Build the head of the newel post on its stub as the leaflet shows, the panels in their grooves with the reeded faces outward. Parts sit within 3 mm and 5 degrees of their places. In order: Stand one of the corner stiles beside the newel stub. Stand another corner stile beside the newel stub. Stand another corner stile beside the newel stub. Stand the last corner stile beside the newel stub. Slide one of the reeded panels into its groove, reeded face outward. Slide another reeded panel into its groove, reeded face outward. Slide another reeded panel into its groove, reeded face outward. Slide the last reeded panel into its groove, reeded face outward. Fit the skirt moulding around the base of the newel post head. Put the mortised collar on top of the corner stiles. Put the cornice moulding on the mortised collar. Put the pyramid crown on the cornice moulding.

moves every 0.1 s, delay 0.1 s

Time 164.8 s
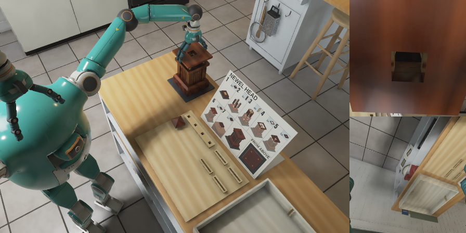C553 R403658367523597488551499586126t500425646i512574647m488574647e368636312 L520742531500600501585499552126t500583641i512419643m488420642e446681513

hold
hold
L500502499500499500500
L501505499500499501500
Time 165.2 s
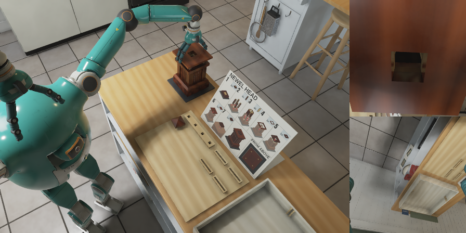C553 R403658367523597488551499586126t500425646i512574647m488574647e368636312 L520742531500600501585499552126t500583641i512419643m488420642e446681513

L501506499
L500505500
L499505500
L499505500
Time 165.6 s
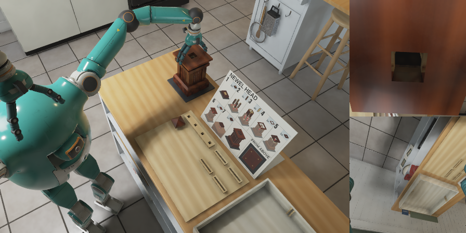C553 R403658367523597488551499586126t500425646i512574647m488574647e368636312 L520745531499600501585500553126t500583641i512419643m488420642e447682513

L500505500
L500504500
L500502500
hold
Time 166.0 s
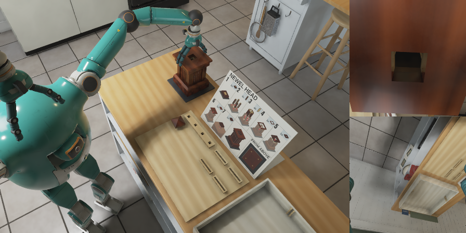C553 R403658367523597488551499586126t500425646i512574647m488574647e368636312 L520748531499600501585500553126t500583641i512419643m488420642e447682513

hold
L500501499t500487505i500511504m500511504
Lt500500499i500500501m500500501
L500501500t500501499i500498499m500498499
Lt500502499i500497498m500497498
L500500500t500503498i500497497m500497497
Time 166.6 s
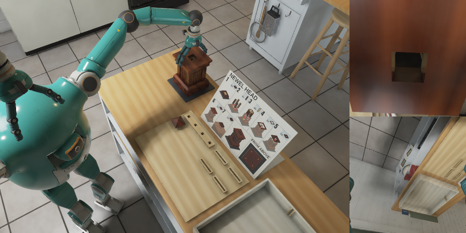C553 R403658367523597488551499586126t500425646i512574647m488574647e368636312 L520748531499600501585500553126t500585639i512417642m488418642e447683513

L500499500t500508494i500492494m500492494
L500498500t500509493i500491494m500490494
L500497500t500507495i500493495m500493495
L500493500t500503498i500496497
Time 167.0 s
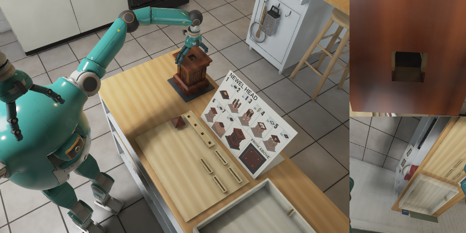C553 R403658367523597488551499586126t500425646i512574647m488574647e368636312 L520748531499600501585500553126t500591635i512411637m488411637e447682513

L500489500m500499499
L500484500
L500481500
L500487500
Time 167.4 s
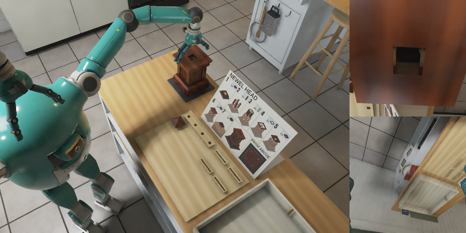C553 R403658367523597488551499586126t500425646i512574647m488574647e368636312 L520743531500600501585500553126t500594632i512407634m488407634e447682513

hold
L500500500
hold
L500499499t500495504i500505504m500504503
L499493496500503500500t500487509i500512509m500512508
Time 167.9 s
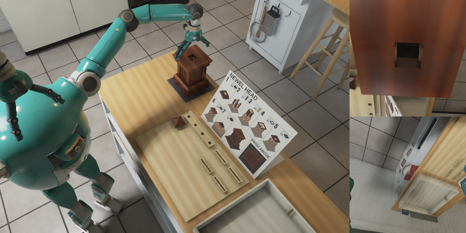C553 R403658367523597488551499586126t500425646i512574647m488574647e368636312 L520740531500600501585500553126t500594632i512407634m488407634e447681513

L497488491500507500500t500487509
L494491478500515500500t500488508i500514508m500512508
L491499466500523500500t500490506i500514506m500511507e487490503
L488506456499530501500t500490504i500513504m500511505e487491503
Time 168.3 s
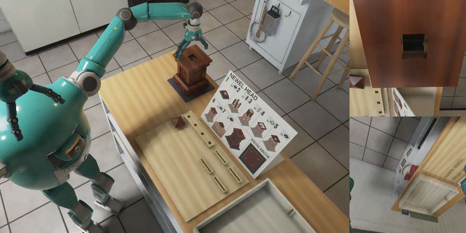C553 R403658367523597488551499586126t500425646i512574647m488574647e368636312 L519737526500600501591500542126t500582642i512419643m488418642e445679513

L487511450499535501500t500491502i500510502m500512503
L485515447500537501500t500493501i500513501m500512501
L485519445499538501500i500512500m500511500
L486521446499538501500t500496500i500512500m500510500
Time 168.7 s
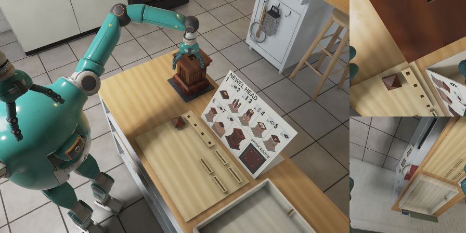C553 R403658367523597488551499586126t500425646i512574647m488574647e368636312 L513741505499600502600501493119t500570646i512434647m488433647e440675514

L486524447500537501500t500491500i500511500m500510500
L487527448500535501500t500490500i500505500m500511500
L487529451499534501500t500491500i500505500
L489532455499531501500t500492500i500504500m500504500
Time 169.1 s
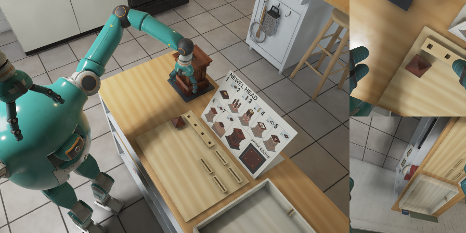C553 R403658367523597488551499586126t500425646i512574647m488574647e368636312 L507751481499600503581503441098t500561646i512447647m488446647e443678514

L490534461500527501500t500492500m500502500
L492535469500522501500t500500499i500503500m500502500
L494534477500516500500t500492501i500510500m500511500
L496532485500510500500t500497500i500500499m500501500
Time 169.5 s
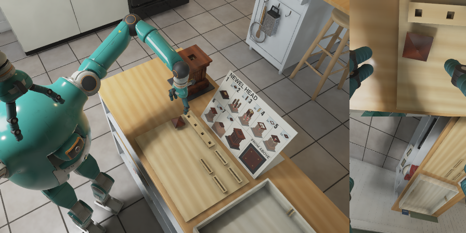C553 R403658367523597488551499586126t500425646i512574647m488574647e368636312 L503766464498600504550504413085t500553646i512451647m488450647e452687512

L498529491499506500500t500492500i500504500m500504500
L499523497t500500499i500495500m500495500
L500517499
L500509500
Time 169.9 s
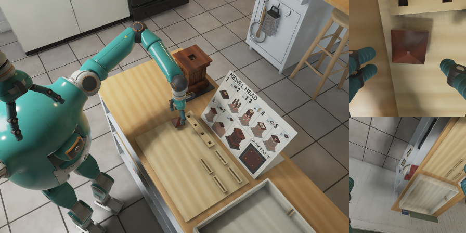C553 R403658367523597488551499586126t500425646i512574647m488574647e368636312 L502779459499600503540504408076t500548646i512455646m488454647e457695511

L500503500
hold
hold
L500505501t500494500i500505500m500504500
L501510501
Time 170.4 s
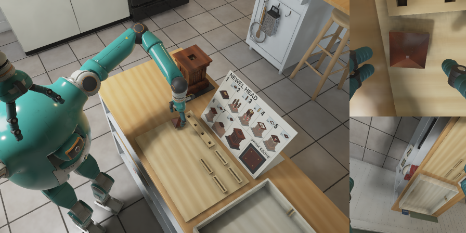C553 R403658367523597488551499586126t500425646i512574647m488574647e368636312 L502781459499600503540503409082t500550646i512451647m488451647e457696511

L501513500501501499500i500505500
L500514500i500505500m500504500
L500513500t500499500i500505500m500504500
L500511500t500499500i500505500m500504500
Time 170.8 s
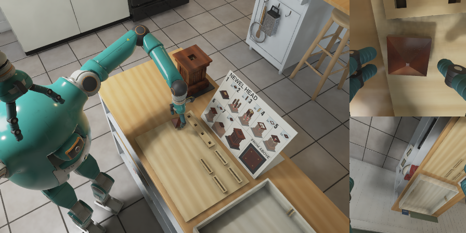C553 R403658367523597488551499586126t500425646i512574647m488574647e368636312 L502786459499600504539504408072t500545646i512456647m488455647e459699510

L500509500t500496500i500505500m500504500
L500506500t500495500i500505500m500505500
L500503500t500495500i500505500m500505500
Lt500495500i500505500m500505500
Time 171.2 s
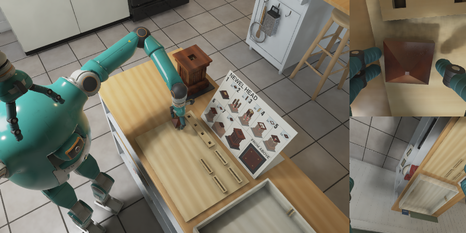C553 R403658367523597488551499586126t500425646i512574647m488574647e368636312 L502790459500600504539504408063t500541646i512462647m488460647e459701510

Lt500495500i500505500m500505500
Lt500495500i500505500m500505500
Lt500499500i500501500m500506500
Lm500506500
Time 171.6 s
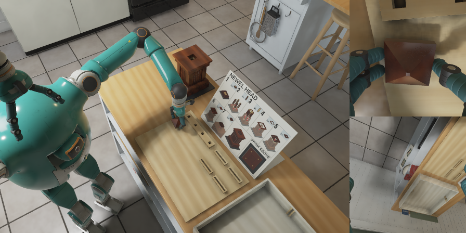C553 R403658367523597488551499586126t500425646i512574647m488574647e368636312 L502790459500600504539504408054t500537646i512466647m488465647e459701510

Lt500494499i500504499m500504499
L500498500t500483496i500512497m500510497
L500490500t500473492i500519495m500517495
L500480500t500472492i500521495m500520495
L500470501i500521495m500521495
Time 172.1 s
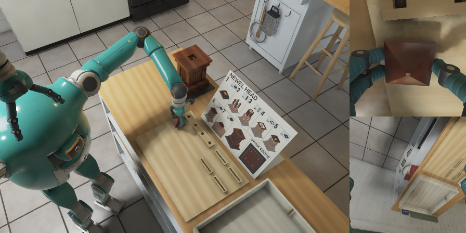C553 R403658367523597488551499586126t500425646i512574647m488574647e368636312 L502789459500600504540504408050t500535645i512468646m488467647e459700510

L501461504
L503454510500499501500
L505448516
L506448524500499500500
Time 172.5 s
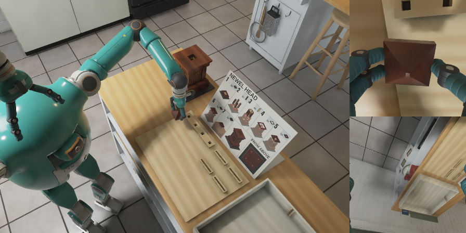C553 R403658367523597488551499586126t500425646i512574647m488574647e368636312 L503772461500600504540504408050t500535645i512468646m488468647e455691511

L507449530500498500500
L510453536500498500500e479480505
L511459541500498501500
L512465546500497501500
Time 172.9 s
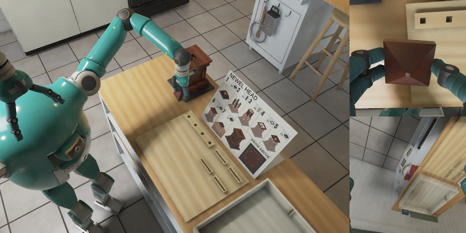C553 R403658367523597488551499586126t500425646i512574647m488574647e368636312 L506750474500600504542503409050t500535645i512468646m488468647e445679513

L513470550500497500500
L514475553500497500500
L515478555501497500500
L515485553501497500500
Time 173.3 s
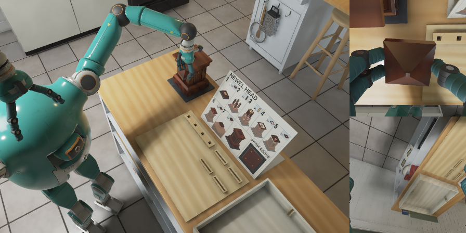C553 R403658367523597488551499586126t500425646i512574647m488574647e368636312 L511736496499600503546503411050t500535645i512468646m488468647e440675514

L514490551501497500500
L512495547501497500500
L511499541501497500500
L510504535
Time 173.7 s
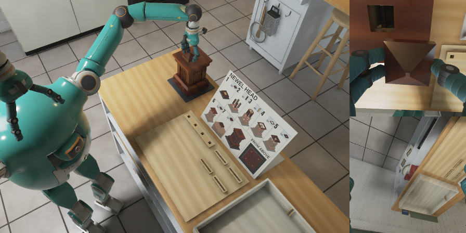C553 R403658367523597488551499586126t500425646i512574647m488574647e368636312 L517731518498600503550504414050t500535645i512468646m488468647e443678514

L508508527500499500500
L505512516
L502514506501499500500
L500509501
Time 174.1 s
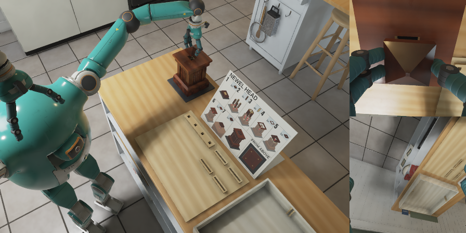C553 R403658367523597488551499586126t500425646i512574647m488574647e368636312 L520735530498600503552504415050t500535645i512468646m488468647e448683513

hold
L500500500
hold
hold
L500502501500500499500
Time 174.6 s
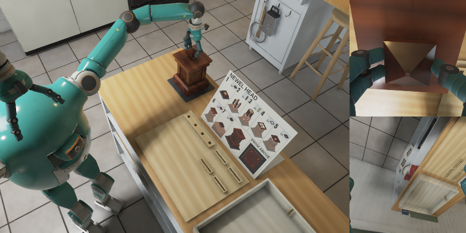C553 R403658367523597488551499586126t500425646i512574647m488574647e368636312 L520737531498600504553504415050t500535645i512468646m488468647e448683513

L499503501
L499504501501500499500
L500505500
L500505500
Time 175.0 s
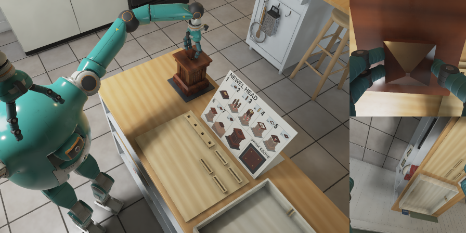C553 R403658367523597488551499586126t500425646i512574647m488574647e368636312 L520738531499600504553504415050t500535645i512468646m488468647e447682513

L500506500
L500507500
L500507500
L500507500
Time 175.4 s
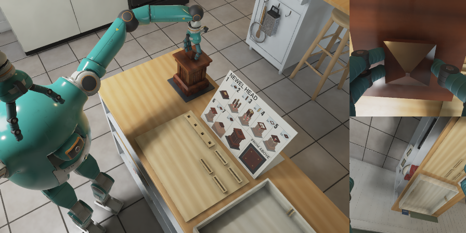C553 R403658367523597488551499586126t500425646i512574647m488574647e368636312 L520741531499600505553505415050t500535645i512468646m488468647e447682513

L500506500
L500503500
hold
hold
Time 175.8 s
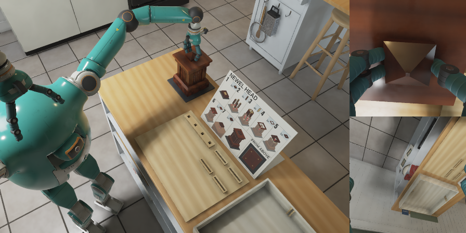C553 R403658367523597488551499586126t500425646i512574647m488574647e368636312 L520743531500600505553504415050t500534645i512468646m488468647e447682514

L500503500t500486497i500511498m500511498
L500504500t500501500i500501500m500501500
Lt500502500i500499500m500499500
Lt500503500i500498500m500497500
L501503500t500504500i500497500m500497500
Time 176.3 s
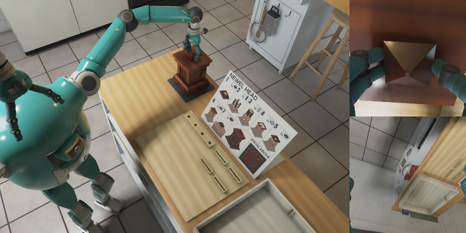C553 R403658367523597488551499586126t500425646i512574647m488574647e368636312 L520743531500600504553504415053t500536645i512466646m488466647e447682514

L501500500t500509501i500492500m500491500
L500491500t500514501i500489500m500489500
L500481498t500514501
L496473491t500505500
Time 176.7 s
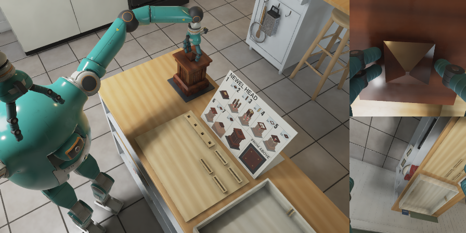C553 R403658367523597488551499586126t500425646i512574647m488574647e368636312 L520742531500600504552504415068t500544645i512459647m488459647e447682513

L491471480t500499500
L485474465e482484503
L480480453e478483503
L477484448
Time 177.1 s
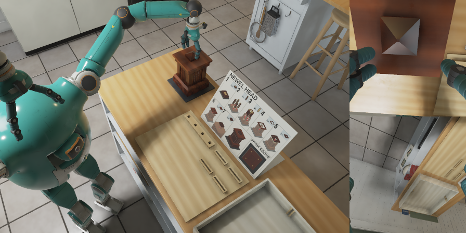C553 R403658367523597488551499586126t500425646i512574647m488574647e368636312 L517730522500600505552504415077t500548646i512454646m488454647e442677514

L477487447
L480488452
L482491457
L485493464
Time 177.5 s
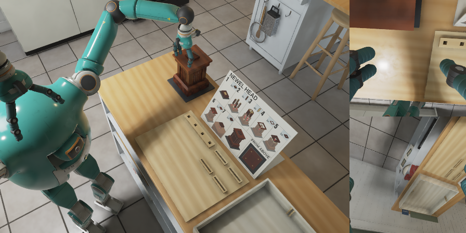C553 R403658367523597488551499586126t500425646i512574647m488574647e368636313 L508724500500600505552504415076t500548646i512454646m488454647e435671514

L488494470
L490495477
L492497483
L496498491
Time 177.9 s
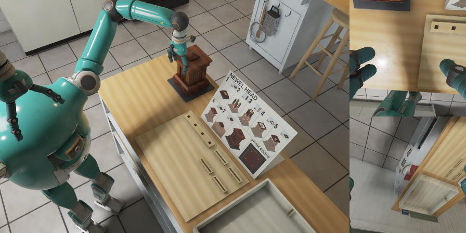C553 R403658367523597488551499586126t500425646i512574647m488574647e368636313 L502721487500600505553504415076t500548646i512454646m488454647e433669514

hold
hold
hold
hold
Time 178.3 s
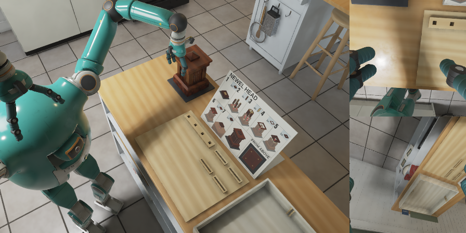C553 R403658367523597488551499586126t500425646i512574647m488574647e368636312 L501721484500600504553504415076t500548646i512454646m488454647e434669514

hold
hold
hold
hold
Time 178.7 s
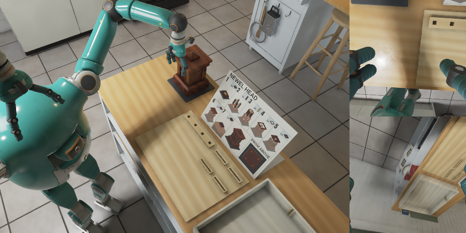C553 R403658367523597488551499586126t500425646i512574647m488574647e368636312 L501721484500600504553504415076t500548646i512454646m488454647e434669514

hold
hold
hold
hold
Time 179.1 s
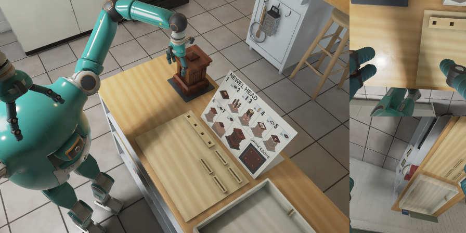C553 R403658367523597488551499586126t500425646i512574647m488574647e368636312 L501721484500600504553504415076t500548646i512454646m488454647e434669514

done
